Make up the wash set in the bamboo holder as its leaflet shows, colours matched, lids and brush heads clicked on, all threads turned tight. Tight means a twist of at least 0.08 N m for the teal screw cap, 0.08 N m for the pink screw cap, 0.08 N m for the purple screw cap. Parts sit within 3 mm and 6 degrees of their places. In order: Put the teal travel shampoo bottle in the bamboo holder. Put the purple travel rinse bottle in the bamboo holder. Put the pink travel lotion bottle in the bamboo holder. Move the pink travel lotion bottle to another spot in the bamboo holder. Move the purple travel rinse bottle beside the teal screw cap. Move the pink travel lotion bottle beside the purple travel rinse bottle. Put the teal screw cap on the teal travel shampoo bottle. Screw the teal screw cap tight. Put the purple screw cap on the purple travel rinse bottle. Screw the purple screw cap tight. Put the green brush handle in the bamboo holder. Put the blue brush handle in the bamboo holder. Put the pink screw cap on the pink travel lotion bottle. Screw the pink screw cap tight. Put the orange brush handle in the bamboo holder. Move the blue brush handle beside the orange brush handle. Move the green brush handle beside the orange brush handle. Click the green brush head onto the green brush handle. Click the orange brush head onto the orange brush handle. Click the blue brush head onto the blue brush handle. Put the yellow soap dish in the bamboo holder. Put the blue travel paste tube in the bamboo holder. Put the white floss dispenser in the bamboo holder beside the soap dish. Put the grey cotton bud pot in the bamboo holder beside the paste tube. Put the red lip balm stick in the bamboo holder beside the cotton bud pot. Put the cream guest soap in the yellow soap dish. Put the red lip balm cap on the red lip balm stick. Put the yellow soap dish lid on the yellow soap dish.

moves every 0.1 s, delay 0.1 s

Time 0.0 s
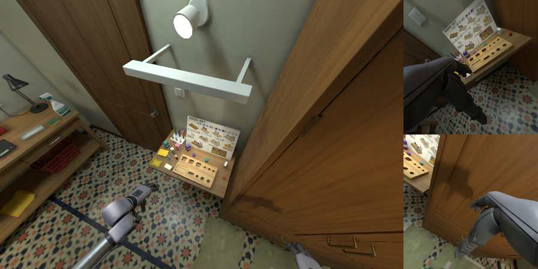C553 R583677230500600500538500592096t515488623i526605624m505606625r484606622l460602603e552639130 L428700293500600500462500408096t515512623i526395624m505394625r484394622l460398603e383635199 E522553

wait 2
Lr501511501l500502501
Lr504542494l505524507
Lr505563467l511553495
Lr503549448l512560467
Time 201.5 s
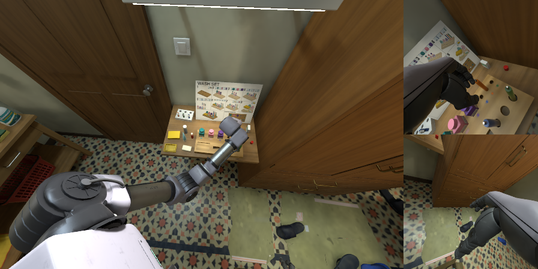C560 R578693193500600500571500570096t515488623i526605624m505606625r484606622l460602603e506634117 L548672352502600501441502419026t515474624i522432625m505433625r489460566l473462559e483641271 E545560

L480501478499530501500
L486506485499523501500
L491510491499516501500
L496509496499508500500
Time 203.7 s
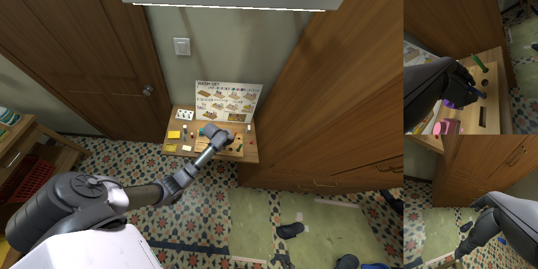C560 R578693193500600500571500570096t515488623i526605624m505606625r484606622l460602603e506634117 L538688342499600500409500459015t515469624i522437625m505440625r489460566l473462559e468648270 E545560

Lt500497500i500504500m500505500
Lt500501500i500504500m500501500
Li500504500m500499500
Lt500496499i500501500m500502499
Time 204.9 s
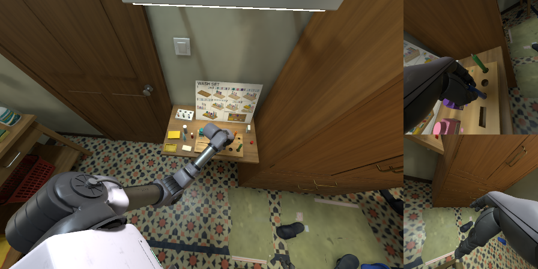C560 R578693193500600500571500570096t515488623i526605624m505606625r484606622l460602603e506634117 L539688342499600500409500458009t515466624i521441625m505443625r489460560l473462555e468648269 E545560

hold
Li500504498r500499498l500499498
hold
L500498500
L500489500t501491498m500506498r500499499l500499499
L501479501500498500500
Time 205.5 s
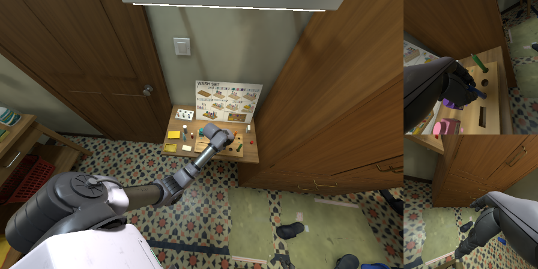C560 R578693193500600500571500570096t515488623i526605624m505606625r484606622l460602603e506634117 L538687342499600500409500459009t515466624i521441625m505443625r488458557l473461552e468648269 E545560

L504476508500487500500
L507478516500476499500
L511485523500468499500t501489497i500505499m500506497
L512491527500464500500t501488496
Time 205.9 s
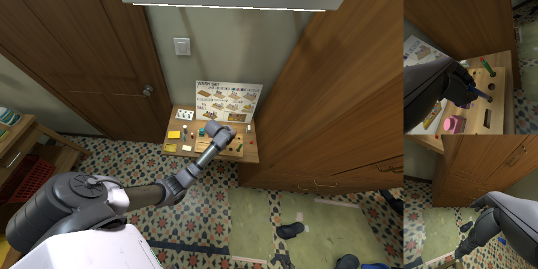C560 R578690195500600500571500570096t515488623i526605624m505606625r484606622l460602603e506631119 L539677346500600500418500443009t515466624i521441625m505444626r488457556l472460551e471644270 E545560

L513495528500464500500t501487496i500506498m500507496
L513497529501464500500
L512500526501468500500
L510503522502472500500
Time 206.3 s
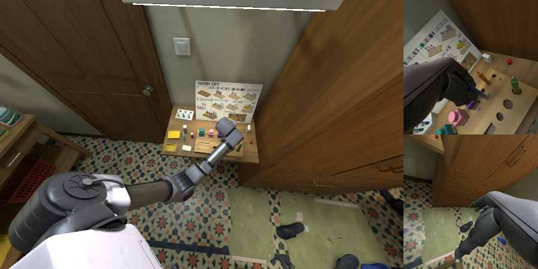C560 R578693193500600500571500570096t515488623i526605624m505606625r484606622l460602603e506634117 L545676356501600499455500411008t515466624i521441625m505444625r488457556l472460551e482641273 E545560

L507507515501478500500
L504510508501485500500
L502508503501493500500
L500505501
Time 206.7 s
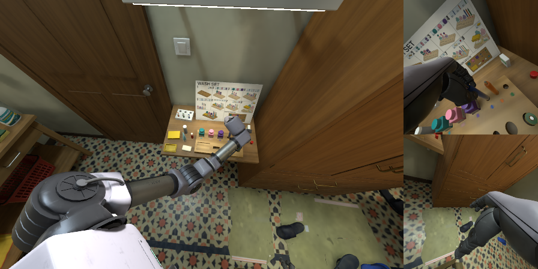C560 R578693194500600500571500570096t515488623i526605624m505606625r484606622l460602603e506634117 L548678363501600500485501401008t515466624i521441625m505444625r488457556l472460551e489635278 E545560

hold
L500501501500500500500
L500500500
hold
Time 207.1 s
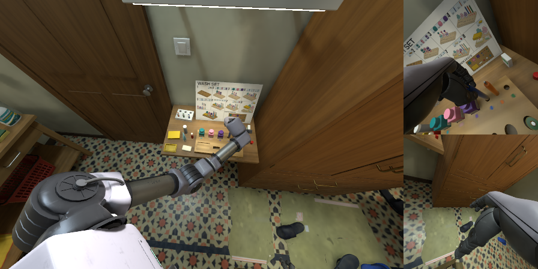C560 R578690195500600500571500570096t515488623i526605624m505606625r484606622l460602603e506632119 L547678365501600501488501401008t515466624i521441625m505444625r488457556l472460551e488632280 E545560

hold
hold
L500501500500500501500
L500503499501500502500
L500505499502500502500
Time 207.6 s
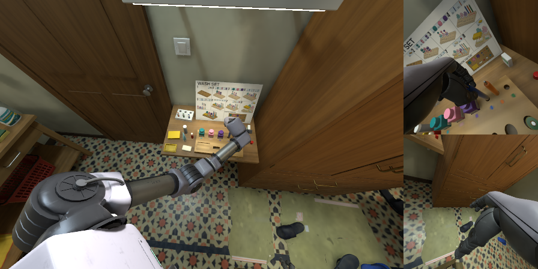C560 R578690195500600500571500570096t515488623i526605624m505606625r484606622l460602603e506632119 L547678365500600501488501401008t515466624i521441625m505444625r488457556l472460551e488632280 E545560

L500506499
L500506500
L500505500
L500505500
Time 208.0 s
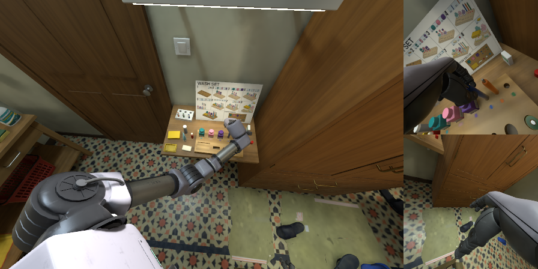C560 R578690195500600500571500570096t515488623i526605624m505606625r484606622l460602603e506631119 L547680364499600503488503401008t515466624i521441625m505444625r488457556l472460551e488632279 E545560

L500506500
L499506500
L500505500
L500505500
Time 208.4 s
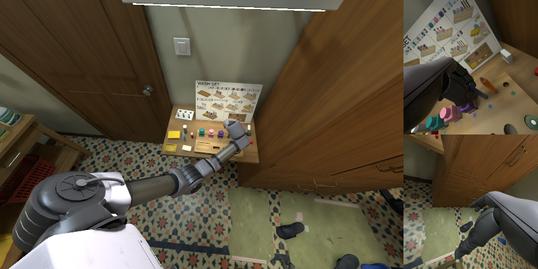C560 R578693194500600500571500570096t515488623i526605624m505606625r484606622l460602603e506634117 L548685363499600503487503401008t515466624i521441625m505444625r488457556l472460551e489635278 E545560

L500505500
L500505500
L500506500
L500504500
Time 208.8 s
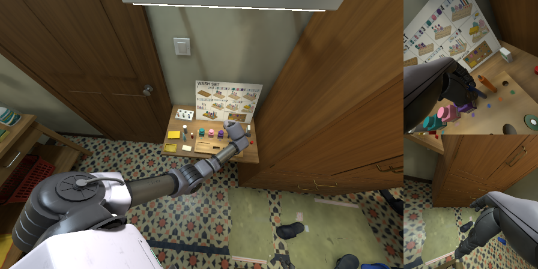C560 R578693193500600500571500570096t515488623i526605624m505606625r484606622l460602603e506634117 L548687363499600503487502401008t515466624i521441625m505444625r488457556l472460551e489635278 E545560

L500502501
hold
hold
hold
Lt500488496
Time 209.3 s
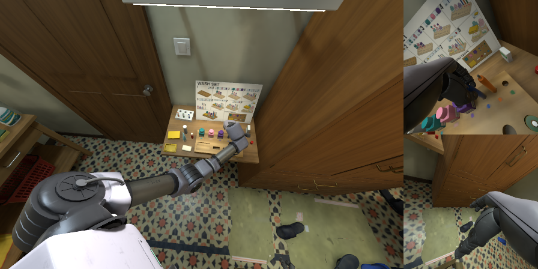C560 R578693193500600500571500570096t515488623i526605624m505606625r484606622l460602603e506634117 L548688363499600503487503401008t515466624i521441625m505444625r488457556l472460551e489635279 E545560

hold
L500501499
hold
hold
hold
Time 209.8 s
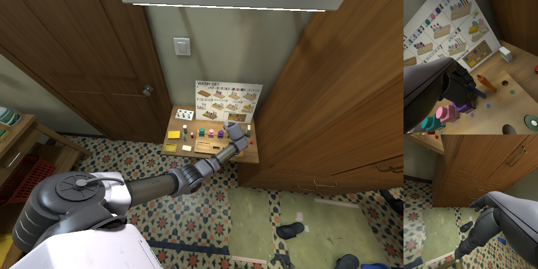C560 R578693194500600500571500570096t515488623i526605624m505606625r484606622l460602603e506634117 L548688363499600503487503401008t515466624i521442625m505444625r488457556l472460551e489635278 E545560

Lt500494498i500503499m500504498
Lt501500500i500500501m500501500
Lt500501500i500499500m500499500
hold
Lt499500500i500499500m500499500
Lt500501500i500498500m500498500
Lt500505500i501494500m500494500
L499500500500499500500t500506500m500491500r500502504l500501504
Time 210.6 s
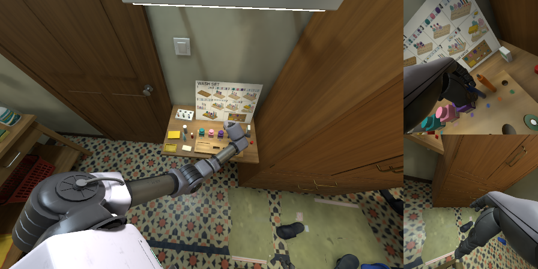C560 R578693193500600500571500570096t515488623i526605624m505606625r484606622l460602603e506634117 L548688363499600503487503401013t515468624i522439625m505442625r488457556l472460551e489635278 E545560

Lt500503500m500494500r500503506l501502505
L500500500r500503507l501502506
L501498500r500501506l500501504
L501489500l500500503
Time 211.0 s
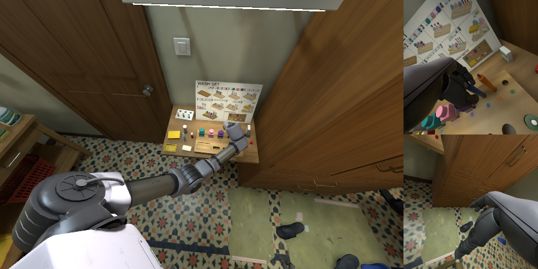C560 R578693193500600500571500570096t515488623i526605624m505606625r484606622l460602603e506634117 L548688363499600503488503401024t515473624i522434625m505434625r489460562l473462556e489635278 E545560

L501477499500502500500t500501500i500499500m500499500
L502469496500510500500l500500501
L504468491499519500500i500499500m500499500
L507476486499528500500
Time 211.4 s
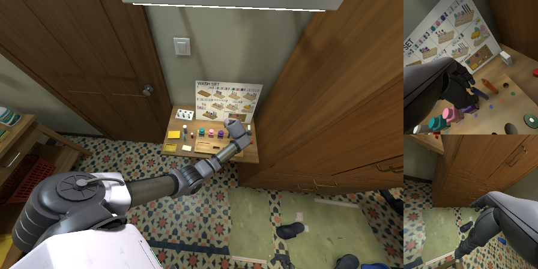C560 R578693194500600500571500570096t515488623i526605624m505606625r484606622l460602603e506634117 L548680362499600503483503402025t515473624i522433625m505433625r489460566l473462559e489635277 E545560

L510486482499534500500
L512493480499537500500
L512495479499537500500
L512496480499538500500
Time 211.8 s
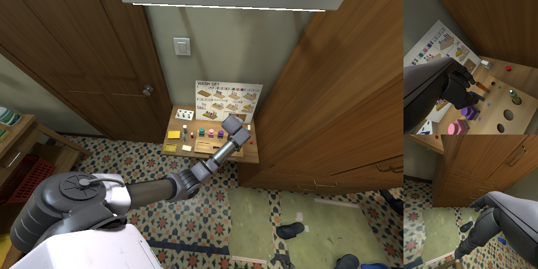C560 R578693193500600500571500570096t515488623i526605624m505606625r484606622l460602603e506634117 L552673355500600502441501419025t515473624i522433625m505433625r489460566l473462559e486638274 E545560

L512497479499538500500
L512497479499538500500
L512498479498537500500
L511500481498534500500
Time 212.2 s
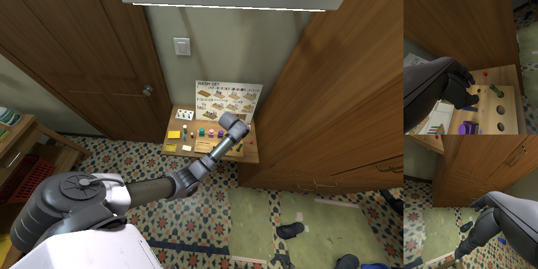C560 R578690195500600500571500570096t515488623i526605624m505606625r484606622l460602603e506631119 L556669348500600502408501460025t515473624i522433625m505433625r489460566l473462559e484636277 E545560

L510502484499531500500
L506506489499523501500
L503509494499515501500
L501508497499508500500
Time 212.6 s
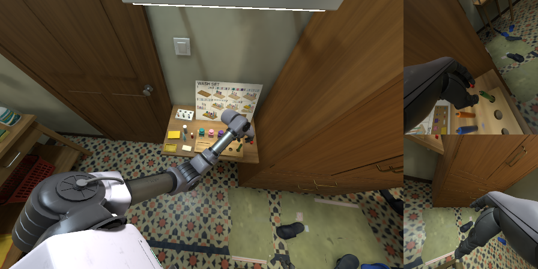C560 R578693193500600500571500570096t515488623i526605624m505606625r484606622l460602603e506634117 L561672339500600501400500502025t515473624i522433625m505433625r489460566l473462559e487635281 E545560

L501504499
hold
hold
hold
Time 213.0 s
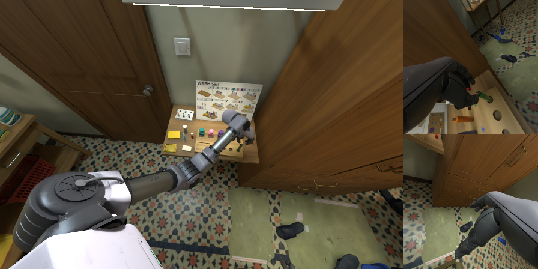C560 R578690195500600500571500570096t515488623i526605624m505606625r484606622l460602603e506631119 L560672340500600500400500509025t515473624i522433625m505433625r489460566l473462559e486632284 E545560

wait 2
L499509500
L499517500
L499523500
L500523500
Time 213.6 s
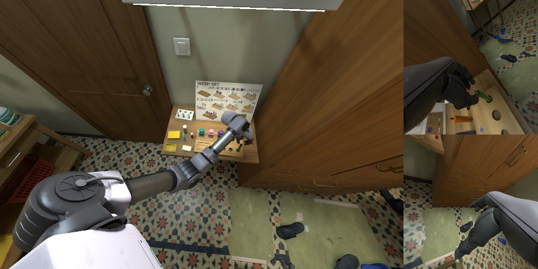C560 R578693193500600500571500570096t515488623i526605624m505606625r484606622l460602603e506634117 L561678338500600500400500509025t515473624i522433625m505433625r489460566l473462559e486635282 E545560

L500521500
L500518500t500498500i500501500m500502500
L500511500t500495500i500504500m500505500
L500505500500499500500
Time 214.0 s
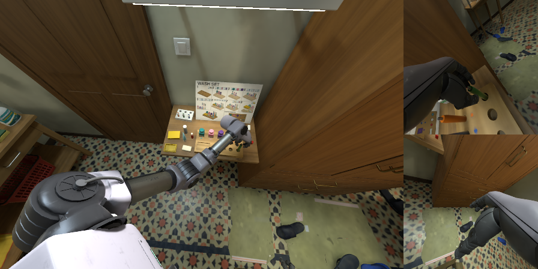C560 R578693193500600500571500570096t515488623i526605624m505606625r484606622l460602603e506634117 L561686338500600500400500509025t515473624i522433625m505433625r489460566l473462559e486635283 E545560

L500502500t500496500i500504500m500505500
Lt500496500i500504500m500505500
Lt500496500i500504500m500505500
Lt500496500i500505500m500505500
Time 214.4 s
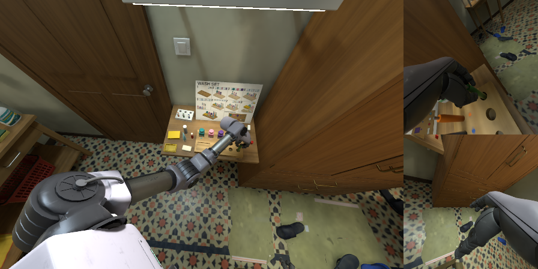C560 R578693193500600500571500570096t515488623i526605624m505606625r484606622l460602603e506634117 L561688338500600500400500509014t515467624i522438625m505440625r489460566l473462559e486635283 E545560

Lt500501500i500505500m500501500
Lt501496499i500501500m500502499
Lt501490497i500502499m500504498r500500499l500500499
Lt501487496i500503498r500500497l500500497
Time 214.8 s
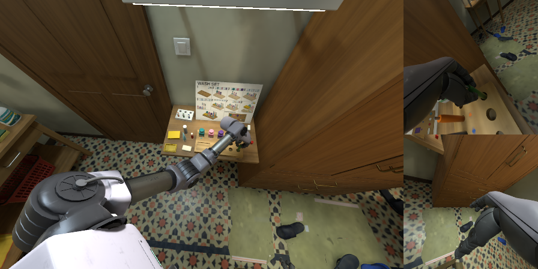C560 R578693193500600500571500570096t515488623i526605624m505606625r484606622l460602603e506634117 L561688339500600500400500509011t515468625i521442626m505442626r489460566l473462559e486635283 E545560

L500498500t501489497m500505498
L500489500i500506498m500506497r500500497l500500498
L500479501500498500500r500500497l500500498
L502475508500487500500t501490497l500500498
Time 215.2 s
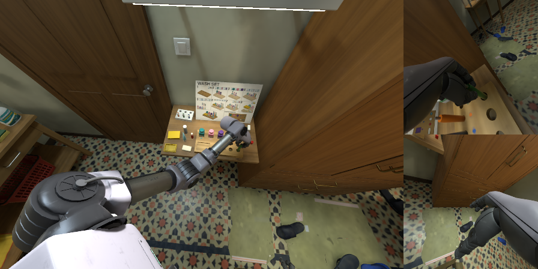C560 R578693193500600500571500570096t515488623i526605624m505606625r484606622l460602603e506634117 L561686338500600500400500509009t515465624i522440625m505442626r489460562l473462556e486635283 E545560

L504479516500475500500t501489497r500500497l500500498
L506486523500467500500l500499498
L506492527500464499500t501487496i499506498m500506497r500499497l500499498
L506495530500463499500t501486495i499507498m500507497l500499498
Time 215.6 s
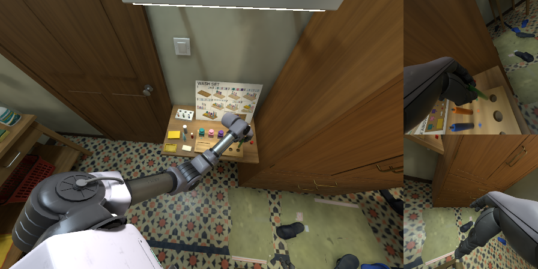C560 R578690195500600500571500570096t515488623i526605624m505606625r484606622l460602603e506631119 L561675346500600499402500479009t515465624i522441625m505443625r489460559l473462554e486633282 E545560

L506497529501464499500l500499498
L507500526501467500500r500499499
L506503522501471500500l500499499
L504507515501478500500
